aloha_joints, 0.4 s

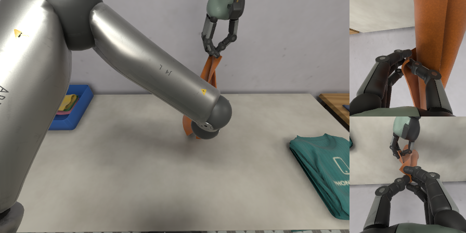R joints 147 2 -142 69 -76 69 45, 578 -128 476, -1 1 -100, -5 100 1, 0, tips 0 -4 143, 23 0 143, 0 13 148, -23 2 144. L joints 121 -10 -117 111 -57 -45 99, 556 -165 274, 82 -36 -45, 40 92 0, 0, tips 0 6 143, 23 -1 144, 0 -12 148, -23 -1 143. Torso joints 742. Base. Head 0 48. Camera 134 -1 666, 67 0 -75, 0 -100 0
[2.117, -0.179, -2.051, 1.939, -0.999, -0.794, 1.723, 0.00, 0.000, 0.006, 0.143, 0.023, -0.001, 0.144, 0.000, -0.012, 0.148, -0.023, -0.001, 0.143, 2.564, 0.032, -2.486, 1.203, -1.323, 1.205, 0.777, 0.00, 0.000, -0.004, 0.143, 0.023, 0.000, 0.143, 0.000, 0.013, 0.148, -0.023, 0.002, 0.144, 0.742, 0.000, 0.000, 0.000, -0.002, 0.837]

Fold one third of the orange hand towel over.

[2.126, -0.170, -2.066, 1.952, -0.981, -0.791, 1.721, 0.00, 0.000, -0.004, 0.138, 0.023, -0.001, 0.143, 0.000, 0.000, 0.143, -0.023, -0.001, 0.144, 2.560, 0.025, -2.487, 1.202, -1.298, 1.208, 1.080, 0.00, 0.000, 0.004, 0.138, 0.023, 0.000, 0.143, 0.000, 0.000, 0.143, -0.023, 0.002, 0.144, 0.741, 0.000, 0.000, 0.000, -0.002, 0.837]
